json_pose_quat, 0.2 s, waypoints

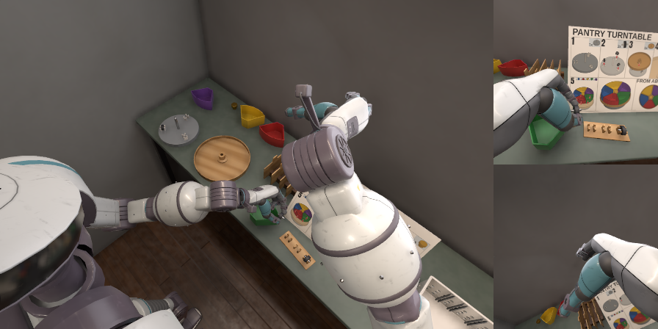R 610 -46 586, 41 74 -54, 88 -48 1, 119, tips 21 -14 152, 30 130 154, 6 130 154. L 535 -41 115, 13 -56 -82, -98 -22 0, 8, tips 21 -39 153, 24 -80 154, 9 -55 80. Base. Camera 173 -271 1024, 39 42 -82, 73 -68 -1
{"right": {"position": [0.610, -0.046, 0.586], "rotation": [0.241, -0.752, -0.452, -0.415], "gripper": 0.119, "thumb": [0.021, -0.014, 0.152], "index": [0.030, 0.130, 0.154], "middle": [0.006, 0.130, 0.154]}, "left": {"position": [0.535, -0.041, 0.115], "rotation": [0.188, 0.746, -0.595, 0.235], "gripper": 0.008, "thumb": [0.021, -0.039, 0.153], "index": [0.024, -0.080, 0.154], "middle": [0.009, -0.055, 0.080]}, "base": [0.000, 0.000, 0.000]}

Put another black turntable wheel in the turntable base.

{"right": {"position": [0.610, -0.045, 0.586], "rotation": [0.241, -0.753, -0.452, -0.414], "middle": [0.006, 0.130, 0.155]}, "left": {"position": [0.542, 0.013, 0.126], "rotation": [0.162, 0.789, -0.544, 0.236], "gripper": 0.000, "thumb": [0.024, -0.056, 0.148], "index": [0.026, -0.064, 0.150], "middle": [0.009, -0.055, 0.079]}}
